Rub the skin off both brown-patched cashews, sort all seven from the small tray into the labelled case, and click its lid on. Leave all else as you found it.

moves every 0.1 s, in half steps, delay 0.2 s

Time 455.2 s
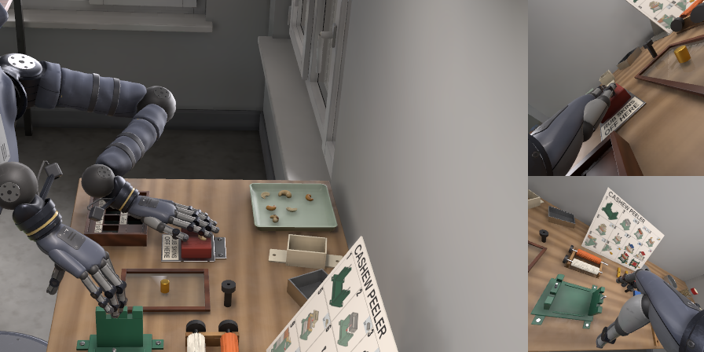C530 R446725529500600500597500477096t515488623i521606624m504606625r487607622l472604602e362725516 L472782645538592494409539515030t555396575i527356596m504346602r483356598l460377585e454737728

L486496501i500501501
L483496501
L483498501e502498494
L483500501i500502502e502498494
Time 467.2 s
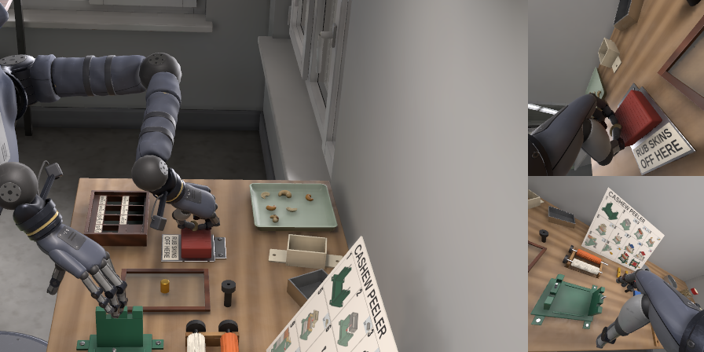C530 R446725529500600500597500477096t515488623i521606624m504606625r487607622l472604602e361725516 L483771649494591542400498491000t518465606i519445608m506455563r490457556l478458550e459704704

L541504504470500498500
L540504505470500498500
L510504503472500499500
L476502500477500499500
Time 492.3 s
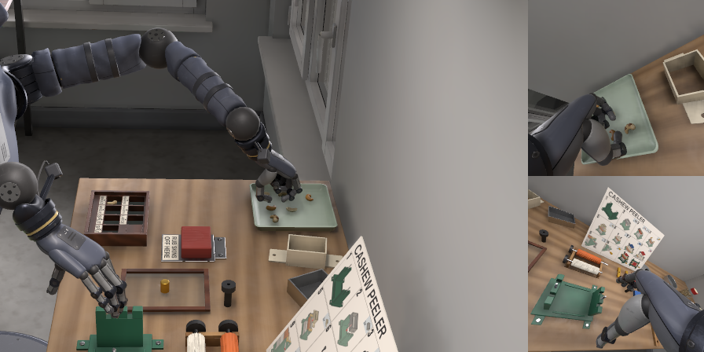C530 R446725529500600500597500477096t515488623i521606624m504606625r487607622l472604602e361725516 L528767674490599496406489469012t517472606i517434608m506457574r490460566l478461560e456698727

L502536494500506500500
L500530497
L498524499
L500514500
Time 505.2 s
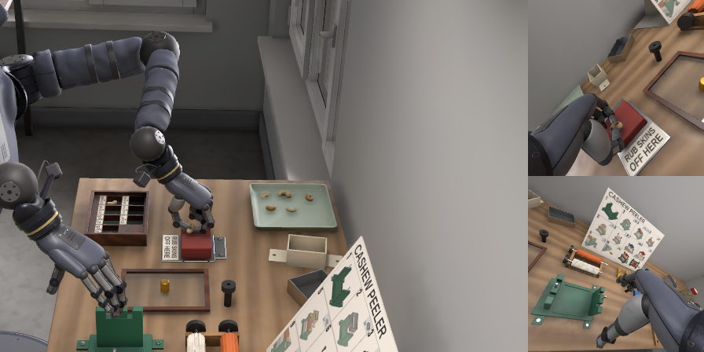C530 R446725529500600500597500477096t515488623i521606624m504606625r487607622l472604602e361725516 L482770642500600500402500519001t517465606i519445607m507455562r490457556l478458551e456700726

hold
hold
Lt501495498i501504499
Lt500498499i500501499
Lt500501500i500499500
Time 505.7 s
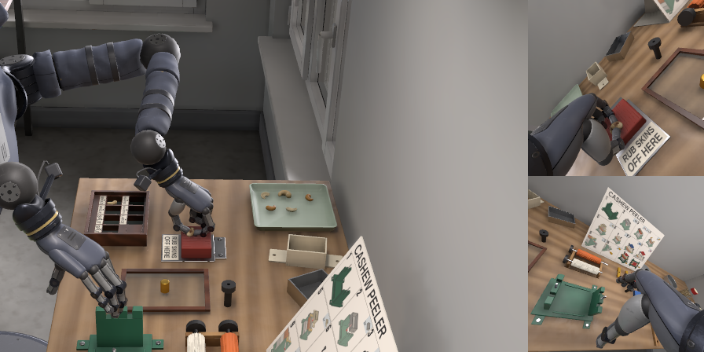C530 R446725529500600500597500477096t515488623i521606624m504606625r487607622l472604602e361725516 L482771642500600500402500519001t517465606i519445607m507455562r490457556l478458551e456702726

Lt500503500i500498499
Lt500504500i500497500
Lt500504500i500496500
Lt500507501i499491500m500501505r500501502l501502502
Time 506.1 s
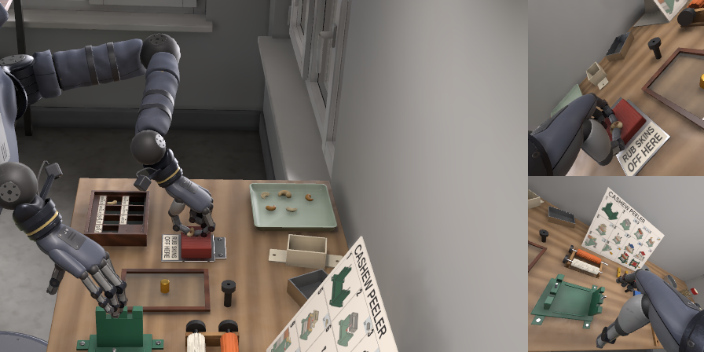C530 R446725529500600500597500477096t515488623i521606624m504606625r487607622l472604602e361725516 L482771642500600500402500519003t517467606i519442608m507455562r490457556l478458551e456702726

Lt500504500m500502507r500502506l500501503
Lt500502500i499495500m500501508r500501504l501502505
Lm500500506
L500496500m500500504r500500502l500500502
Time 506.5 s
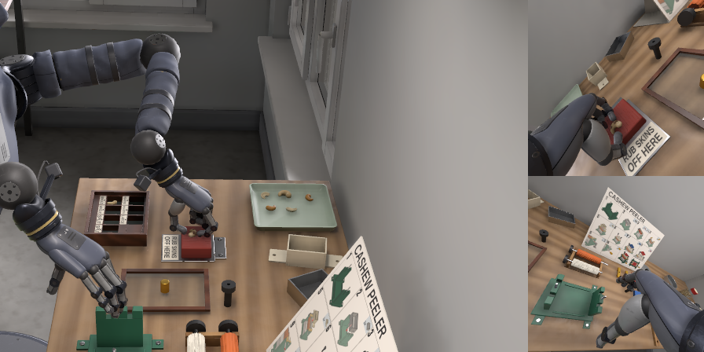C530 R446725529500600500597500477096t515488623i521606624m504606625r487607622l472604602e361725516 L482771642500600500402500519014t517474606i518434608m507456567r490459559l478459553e456702726

L500482500l500500502
L496468502m500500502r500500502e495476503
L479458506r500500502l500500502
L458458509r500500502
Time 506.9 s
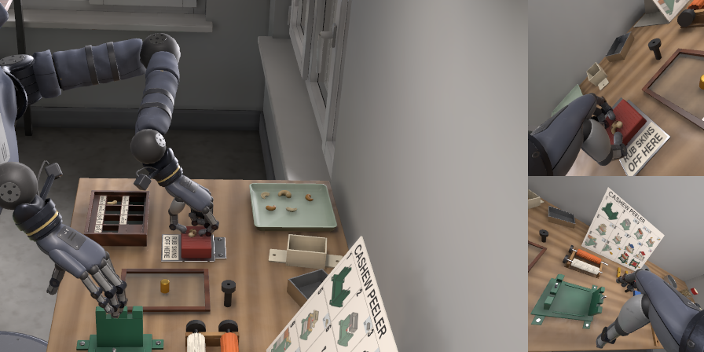C530 R446725529500600500597500477096t515488623i521606624m504606625r487607622l472604602e361725516 L482770642500600500402500519014t517474606i517433608m507457573r490459562l478460557e456701726

L443462511r500500502l501500501
L440468512
L451476511r500501501l501500501
L468484507r500501501e494482500
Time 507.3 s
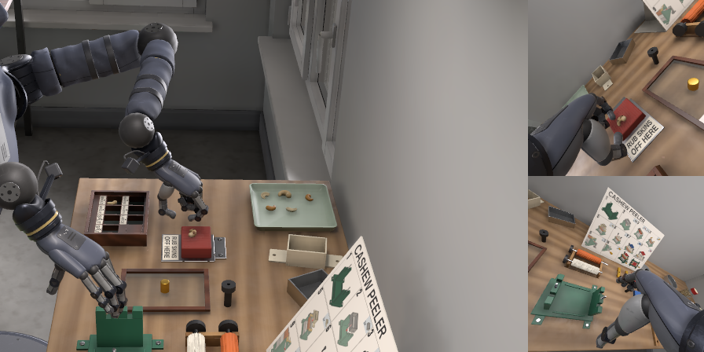C530 R446725529500600500597500477096t515488623i521606624m504606625r487607622l472604602e361725516 L475761644500600500402500519014t517474606i517433608m507457574r490459565l478460559e454695728

L485494503
hold
L500500500
hold
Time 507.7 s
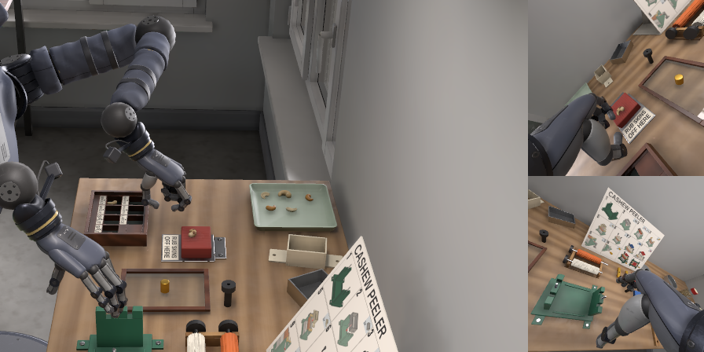C530 R446725529500600500597500477096t515488623i521606624m504606625r487607622l472604602e361725516 L467758645500600500402500519014t517474606i517433608m507457574r490460566l479460560e453692729

hold
Lt504498501i499497502m500500501
Lt525485503i499482509m499501515r500501505l500501501
Lt543467496i500456508m497471545r498491535l499500516
Lt542451482i504437492m497418543r494448553l492480539
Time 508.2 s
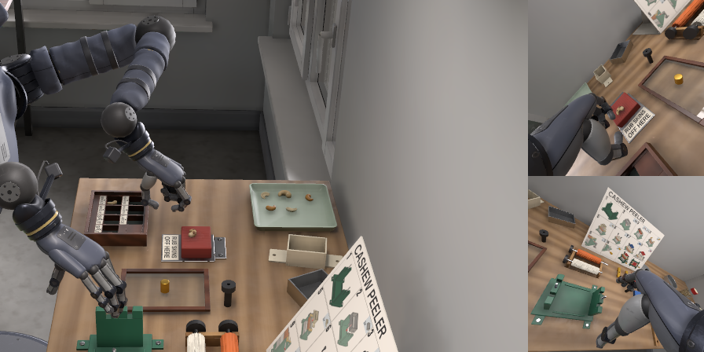C530 R446725529500600500597500477096t515488623i521606624m504606625r487607622l472604602e361725516 L467758645500600500402500519014t521472607i517430609m507457576r490460566l479461560e453692729

Lt520445469i510447481m499399511r492404529l482437536
Lt495453469i509472482m501427484r495414498l481423510
Lt488472481i506491491m501471483r499454482l486444487
Lt493490493i502498497m500490491l497476484
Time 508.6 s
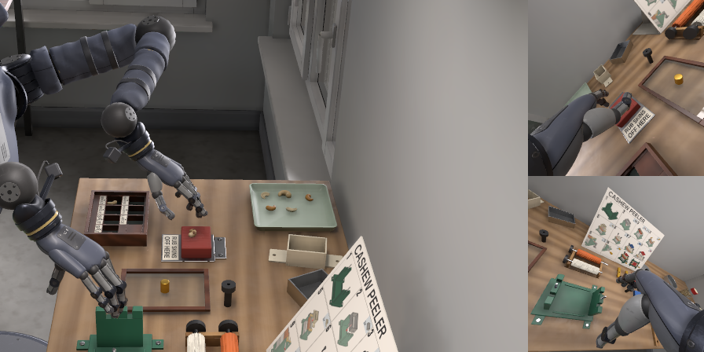C530 R446725529500600500597500477096t515488623i521606624m504606625r487607622l472604602e361725516 L467758645500600500402500519037t569415586i523361603m504366618r483386619l466419605e453692729

Lt495497500i501497496m500494493r500492492l501491491
L495514503499498492500t496499502r500493493
L486538507495498478500t497499501
L481564510493500465500
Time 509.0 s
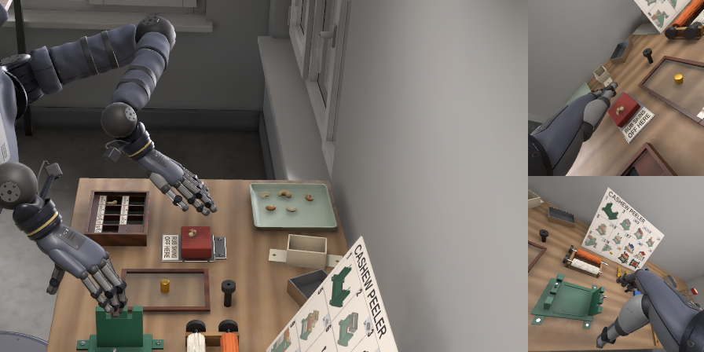C530 R446725529500600500597500477096t515488623i521606624m504606625r487607622l472604602e361725516 L467759645502600500402502518028t557397575i526359601m504348602r483357599l460378586e453692728

L475584513492500454500t501500499
L477582512491498455500t502500499i500501500e524566447
L483564504492500469500t500500499i501497496e515556449
L493546502496500483500t499500500
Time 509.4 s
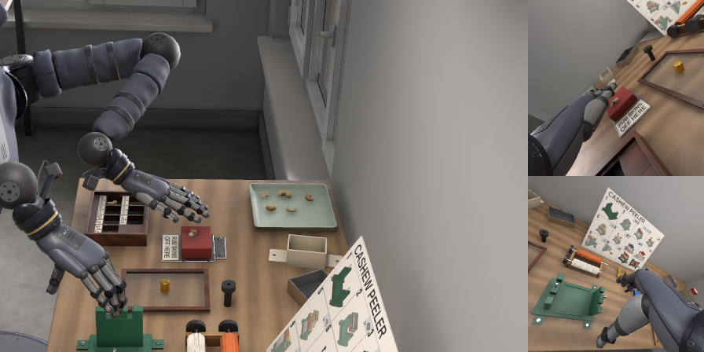C530 R446725529500600500597500477096t515488623i521606624m504606625r487607622l472604602e361725516 L464772648528596496406528517028t556396574i526359601m504347602r483355597l460377585e457700724

L499534502t500500501
L499524502
Lt498499500
L503506500502500501500t499499500i500500499
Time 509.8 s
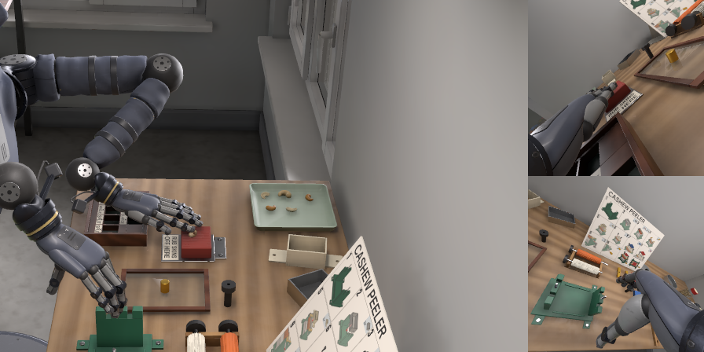C530 R446725529500600500597500477096t515488623i521606624m504606625r487607622l472604602e361725516 L463781648539592493409540516030t557397575i527357598m504347602r483355597l460377585e459710716

L508504499i500500499
L511504499i500500499
L516504500i500503503
L518502500i500501500
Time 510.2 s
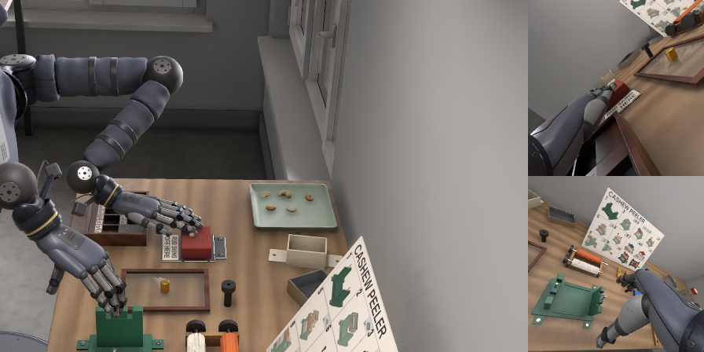C530 R446725529500600500597500477096t515488623i521606624m504606625r487607622l472604602e361725516 L464782647540591493410540516030t555396574i526356596m504347602r483355597l460377585e459711716

L518504500i500504502e499488507
L518504500i500501499
L520504499
L518502500i500501499
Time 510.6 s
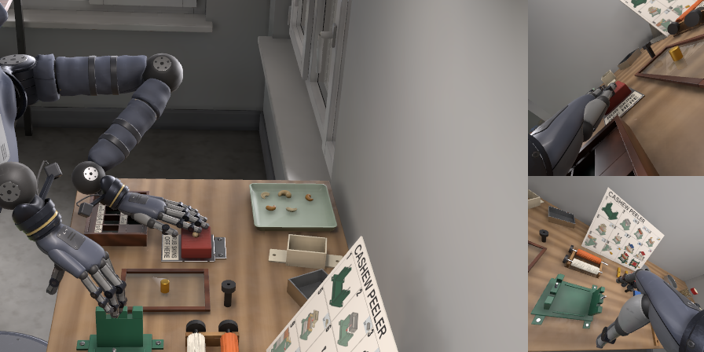C530 R446725529500600500597500477096t515488623i521606624m504606625r487607622l472604602e361725516 L467782647540591493410540516030t555396574i527355595m504347602r483355597l460377585e459710717

L517500499
L515500497i500501501
L513500498
L508492499i500501503
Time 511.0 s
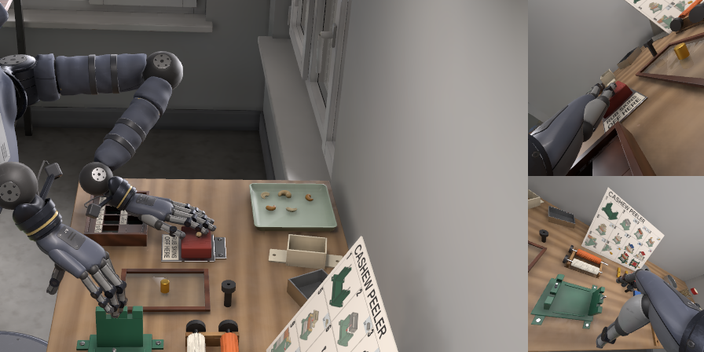C530 R446725529500600500597500477096t515488623i521606624m504606625r487607622l472604602e361725516 L471783647539592493409539516029t556396574i527357594m504347602r483355597l460377585e459710719

L506474500499500502500i500500502
L503454497502498510500i500501503e494458510
L502438494505498522500i500500501e489440519
L503426490507496535500e483434525
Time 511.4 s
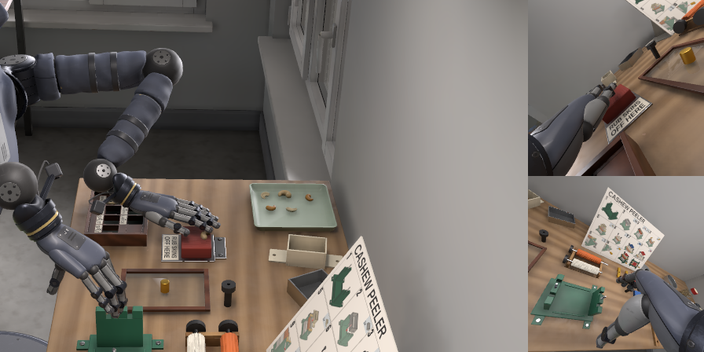C530 R446725529500600500597500477096t515488623i521606624m504606625r487607622l472604602e361725516 L473779647537593493409538516029t556396574i527357596m504347602r483355597l460377585e458708720

L508418488508494543500e480436523
L507426485506494542500e484448515
L506444490504496532500e489468509
L502468494503498518500e495482503
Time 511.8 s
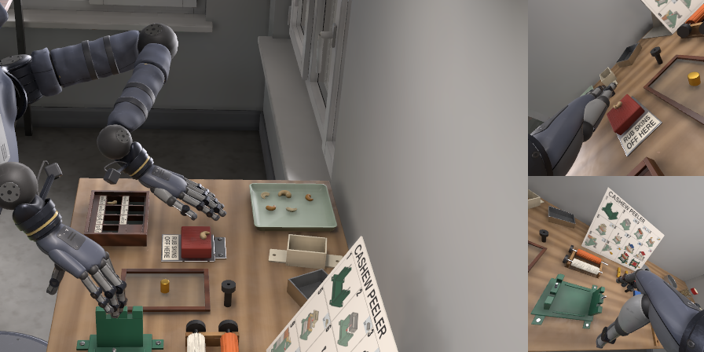C530 R446725529500600500597500477096t515488623i521606624m504606625r487607622l472604602e361725516 L473763645512599499402512514029t556396574i527357597m504347602r483355597l460377585e455695724

hold
hold
L500502500500500500500
hold
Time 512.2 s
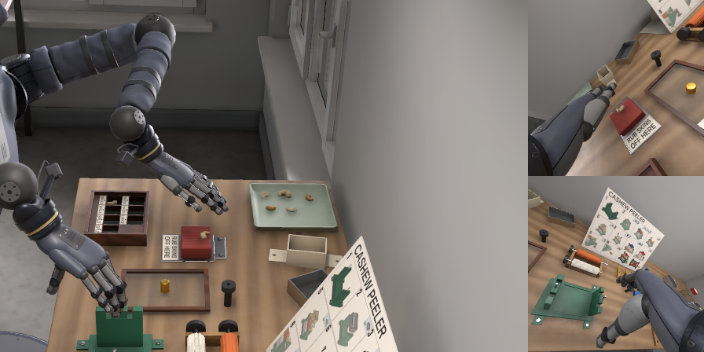C530 R446725529500600500597500477096t515488623i521606624m504606625r487607622l472604602e361725516 L473758643500600500401500512029t556396574i527357597m504347602r483355597l460377585e454690725

Lt503502501i499501502m500501502
Lt519519512i496509510m499518514r500509508l500502502
Lt521547530i492519517m499571522r502545523l502519514
Lt499575544i491527520m501600488r505588506l511562514
Lt456588538i493527516m503580459r507589461l517578483
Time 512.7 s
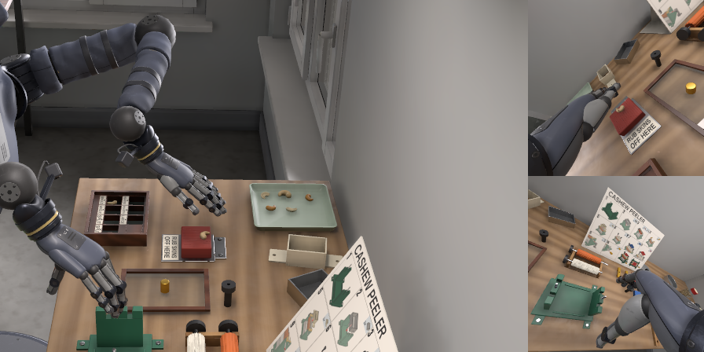C530 R446725529500600500597500477096t515488623i521606624m504606625r487607622l472604602e361725516 L473758643500600500401500512030t568407581i524362604m504360613r483362604l460379587e454690725

Lt446569520i496519510m502535457r505553451l513555461
Lt460538503l510520465
Lt483518497m500502493l505502487
Lt490507498m500500495r500500494l502500494
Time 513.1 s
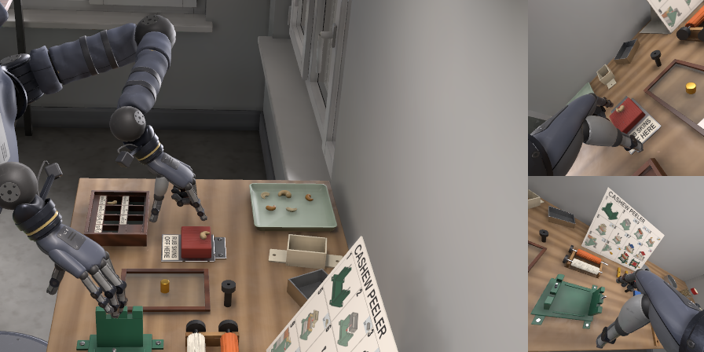C530 R446725529500600500597500477096t515488623i521606624m504606625r487607622l472604602e361725516 L473758643500600500401500512062t530502626i515393623m506456580r490460574l477460569e454690725

Ll501499496
Lr500500498l500500498
L504500501500500503500t498493501i500512502r500500499l500500499
L511502502500500506500t499489502i500518498
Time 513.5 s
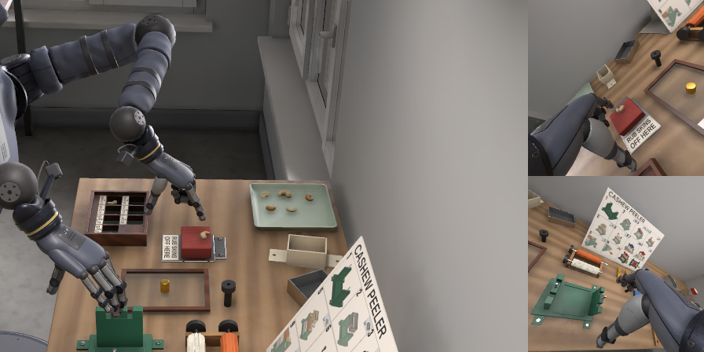C530 R446725529500600500597500477096t515488623i521606624m504606625r487607622l472604602e361725516 L473758643500600500401500512072t516512623i515395624m506456574r490460567l479461560e454690725

L521504503501500508500t500487501i500515496r500499499
L528506501501500508500t500489497i500513485
L531508500501500511500t500490492i501511485
L534508500502500513500t500489485i501510489
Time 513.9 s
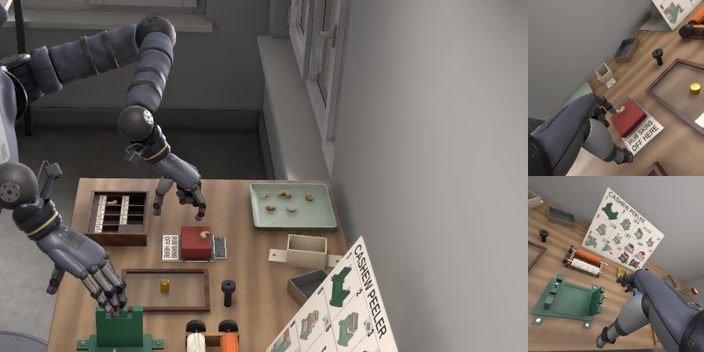C530 R446725529500600500597500477096t515488623i521606624m504606625r487607622l472604602e361725516 L476758644496600501401496512049t515499625i515414621m506456574r490460566l479461559e454691726

L533506502501500511500t501490485i502510496
L530506502499500510500t501489490i501505500
L527506502501500508500t501489496i500505500
L520504501502500507500t501490499i500504500
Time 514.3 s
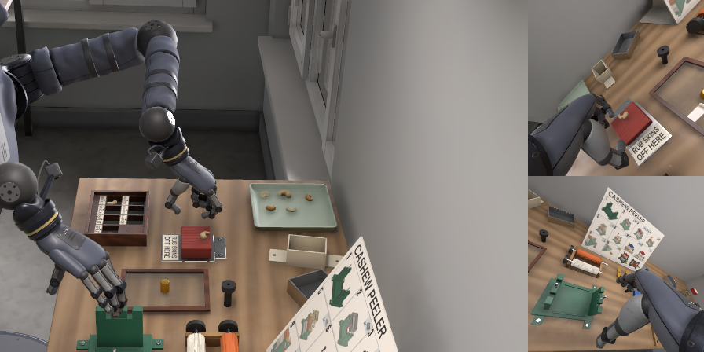C530 R446725529500600500597500477096t515488623i521606624m504606625r487607622l472604602e361725516 L483760644487599501402487512027t516485609i517429607m506456574r490460566l479461559e454694726

L516504500500500506500t500498499
L513504500500500506500t500501499
L507502501t500499500e500496494
L503500500t500498500
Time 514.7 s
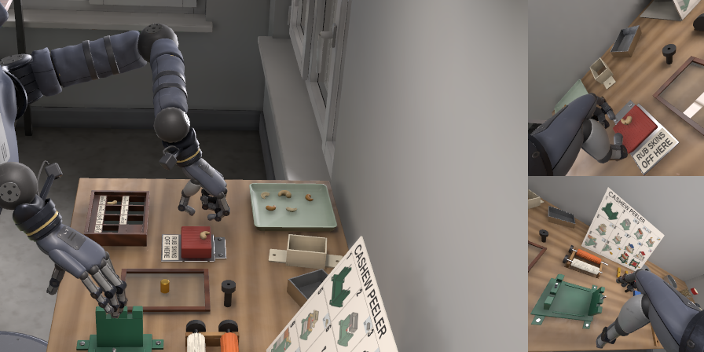C530 R446725529500600500597500477096t515488623i521606624m504606625r487607622l472604602e361725516 L487761644482598502402482512016t517476606i517433608m506456574r490460566l479461559e455695725

Li500503499r500500499
Li500500501r500501500
Lt501499500i500499500r500500501
Lr500500501
Lt500499500
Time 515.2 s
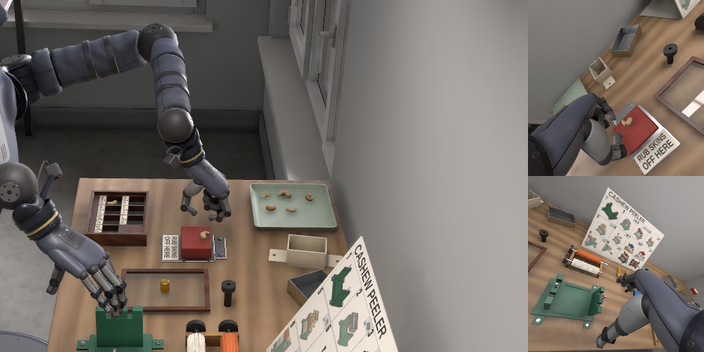C530 R446725529500600500597500477096t515488623i521606624m504606625r487607622l472604602e361725516 L487761644481598502403481512014t517474606i517433608m506456574r490460566l479461559e455695725

hold
Lr500500499
L501504498500504500500
L502518491500514500500
L505530485500522500500
L503534487500520500500
L502532491500512500500
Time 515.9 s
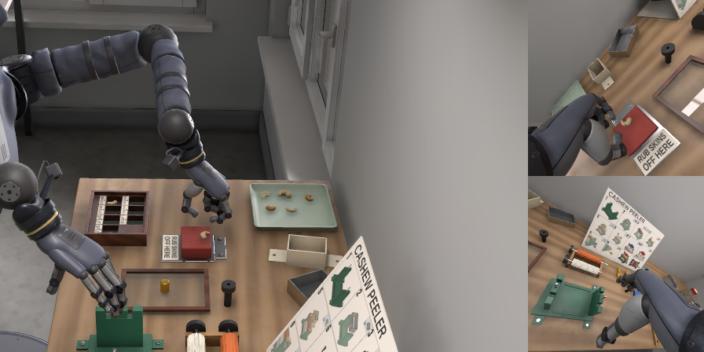C530 R446725529500600500597500477096t515488623i521606624m504606625r487607622l472604602e361725516 L488763643481598503403481517014t517473606i517433607m506456574r490460566l479461559e455696724

L500530497
L500522500
L499512502
hold
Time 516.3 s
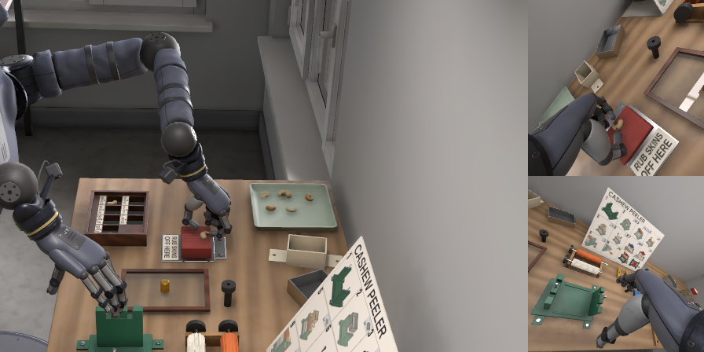C530 R446725529500600500597500477096t515488623i521606624m504606625r487607622l472604602e361725516 L488770641481598505405480526014t517473606i517433607m506456574r490460566l479461559e457700723

Li500500501
L500502500500500500500
Lt500495500i500504501
hold
L497502500i500505500
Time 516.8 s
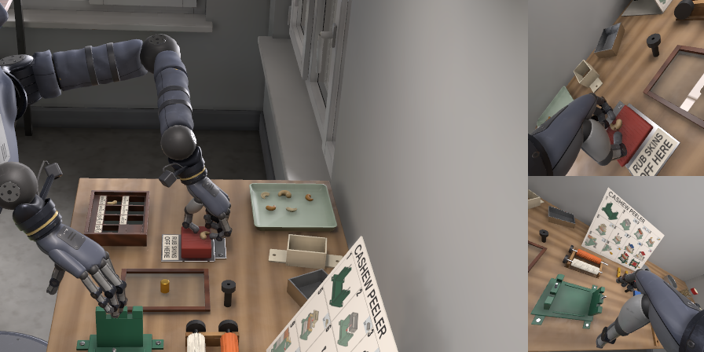C530 R446725529500600500597500477096t515488623i521606624m504606625r487607622l472604602e361725516 L488771641482598505405481526013t517473606i517433607m506456574r490460566l479461559e457701723

Li501505500
Lt500499500i500505500
Lt500499500i500505500
Lt501498500i501505500
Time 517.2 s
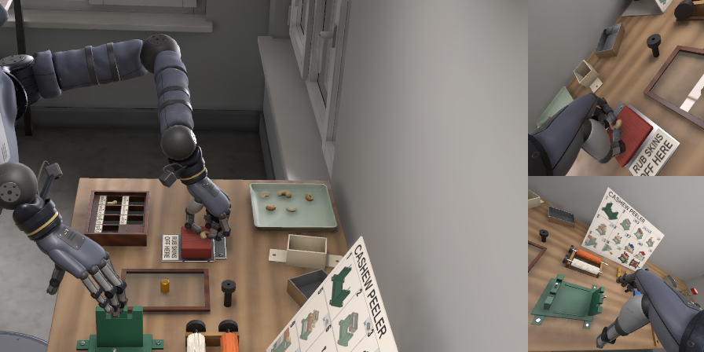C530 R446725529500600500597500477096t515488623i521606624m504606625r487607622l472604602e361725516 L488771641482598505405481526006t517468606i518437608m506456574r490460566l479461559e457701723

Lt500497500i500505500
Lt500497500i500505500
Lt500502500i500503500
Lt500500499i500502499
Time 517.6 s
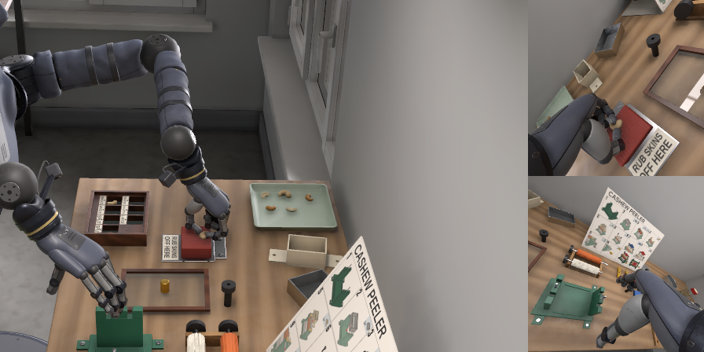C530 R446725529500600500597500477096t515488623i521606624m504606625r487607622l472604602e361725516 L488771641482598505405481526002t517466607i518442608m506456574r490460566l479461559e457701723

Lt501497497i501504497m500500497r500499498l500500498
Lt501494497i501505497r500500497l501500497
Lm500500497r500500497
Lt500494497i501506497m500500497r500500497l501499497
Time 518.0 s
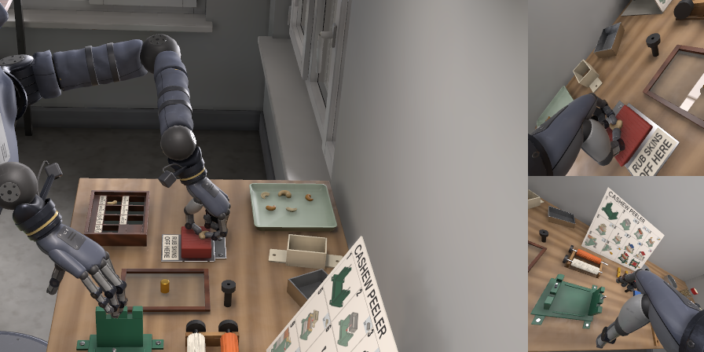C530 R446725529500600500597500477096t515488623i521606624m504606625r487607622l472604602e361725516 L488771641481598505405481526001t518466606i519443607m506456572r490460565l479461558e457701723

Lm500500497r500500497
Lt501494498m500500497r500500497l500500498
Lm500500497r500500497l500500498
hold
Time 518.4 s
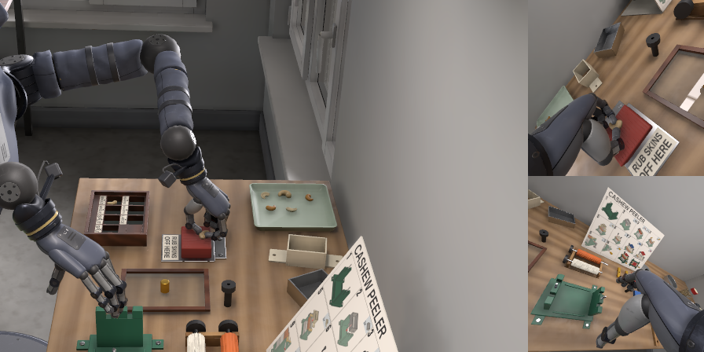C530 R446725529500600500597500477096t515488623i521606624m504606625r487607622l472604602e361725516 L488771641481598505405481526000t517465605i519444607m506456568r490460561l479460555e457701723

L499496502498498499500m500500497r500499497l500499498
L495486506493494496500
L487480512482484493500
L473488519471472488500m500499498r499499499l500499499
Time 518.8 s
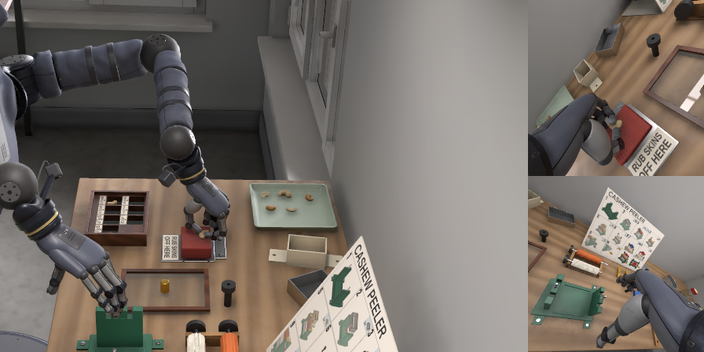C530 R446725529500600500597500477096t515488623i521606624m504606625r487607622l472604602e361725516 L488771642482598504405482525000t517465606i519444608m506456565r490459558l479460552e457701724

L465498525465462483500e485510558
L465502525464460480500
L470502519470466482500r500498499
L480508511481478489500
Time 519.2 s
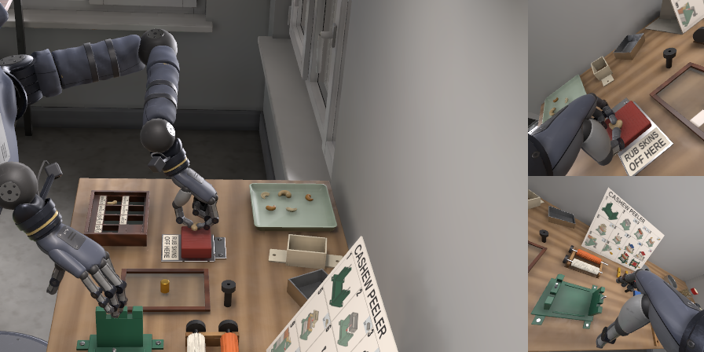C530 R446725529500600500597500477096t515488623i521606624m504606625r487607622l472604602e361725516 L482769646497597477400498503001t518465606i519444608m506455563r490458556l478458551e453703736

L490514505490488494500
L497518503496494499500
L499516502
hold
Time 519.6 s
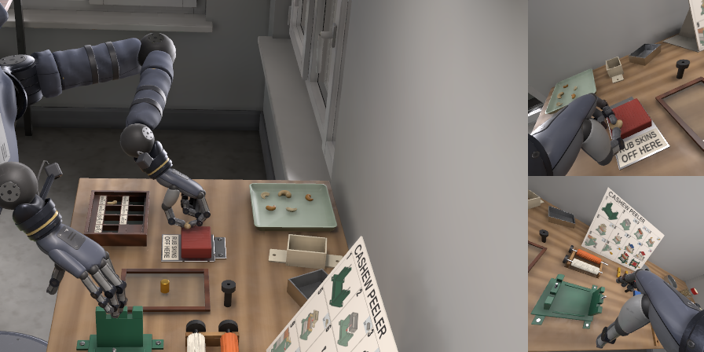C530 R446725529500600500597500477096t515488623i521606624m504606625r487607622l472604602e361725516 L479770647506594468400504492001t518465606i519444608m506455563r490457556l478458551e453706739

hold
hold
L520504501497500500500
L537504503493500499500
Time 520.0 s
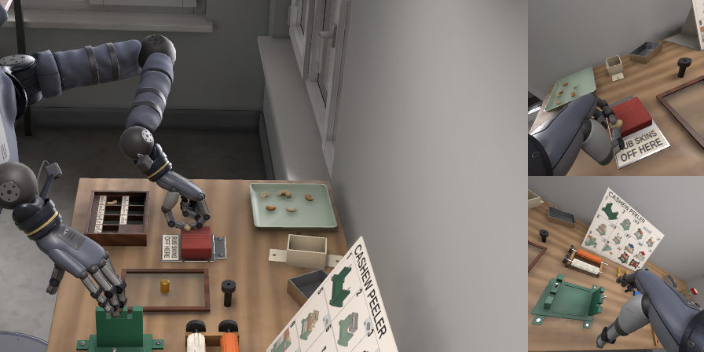C530 R446725529500600500597500477096t515488623i521606624m504606625r487607622l472604602e361725516 L479771647506594467400503491000t518465606i519444607m506455563r490457556l478458551e453708739

L546504505490500499500e494504513
L541504504490500499500
L511502502492500501500
L477502499492500501500
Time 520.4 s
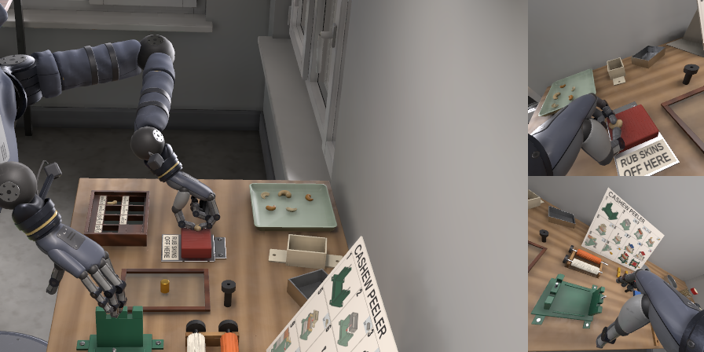C530 R446725529500600500597500477096t515488623i521606624m504606625r487607622l472604602e361725516 L486772647506592462400503491000t518465606i519444607m506455563r490457556l478458551e452709741

L459504496490500499500
L460502497490500499500
L489502501490500499500
L523504501490500499500
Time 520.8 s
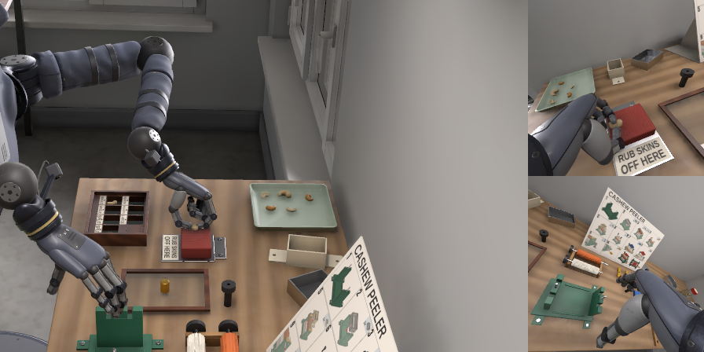C530 R446725529500600500597500477096t515488623i521606624m504606625r487607622l472604602e361725516 L482771647507590456401503490000t518464605i519444607m506455563r490457556l478458551e451711744

L543504502492500501500
L541502504492500501500e495504509
L511502502490500499500e494504513
L477502499490500499500e494512513
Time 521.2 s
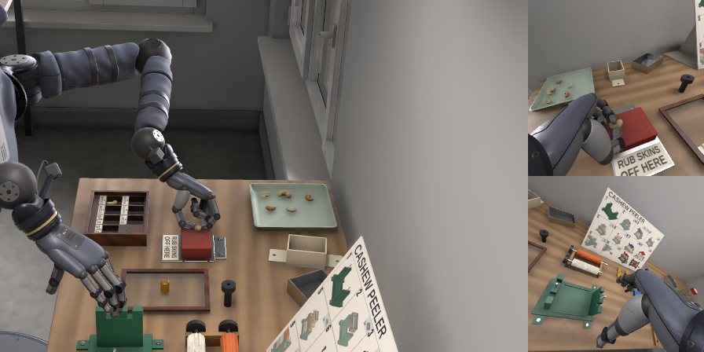C530 R446725529500600500597500477096t515488623i521606624m504606625r487607622l472604602e361725516 L487771647507586450401502490000t519465606i519444607m506455563r490457556l478458551e449713747

L457502498490500499500e494514510
L459502499490500499500
L490502499490500499500
L523504501490500499500
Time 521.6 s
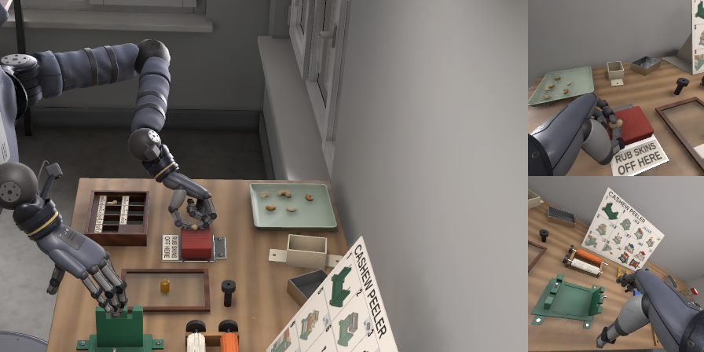C530 R446725529500600500597500477096t515488623i521606624m504606625r487607622l472604602e361725516 L482771646508583444401503490000t518465606i519444607m506455563r490457556l478458551e448715749

L541504504492500501500
L541502504494500500500
L513502500510500501500
L479502497526500501500e516470469
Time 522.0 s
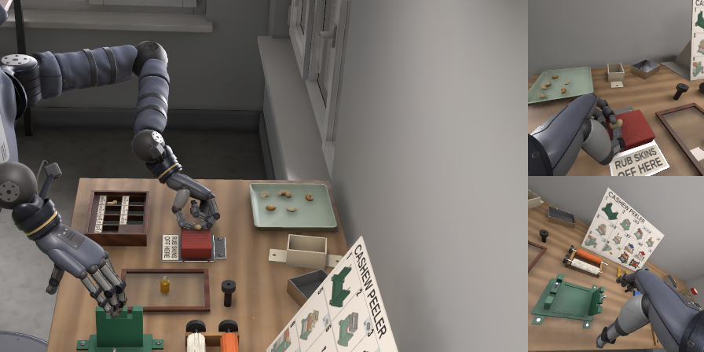C530 R446725529500600500597500477096t515488623i521606624m504606625r487607622l472604602e361725516 L486771646508579439401502490000t519465606i519444607m506455563r490457556l478458551e447717751

L459502496533500502500e522460459
L459500496536500502500e523462451
L489500498537500503500
L521502500537502503500
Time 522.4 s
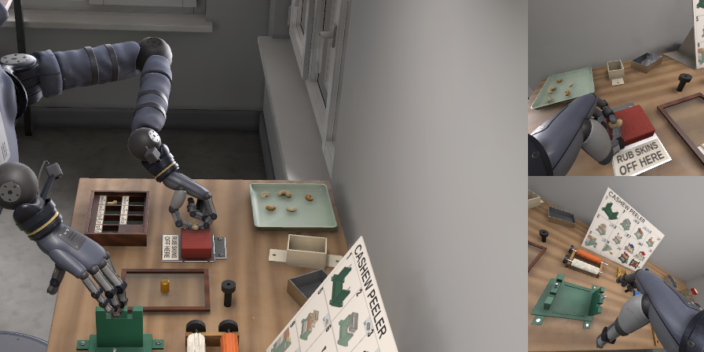C530 R446725529500600500597500477096t515488623i521606624m504606625r487607622l472604602e361724516 L482772647508588453401503490000t518464606i519444607m506455563r490457556l478458551e450712746

L543502502536500504500
L543500502534500503500
L513500500531500503500
L477500499527500502500
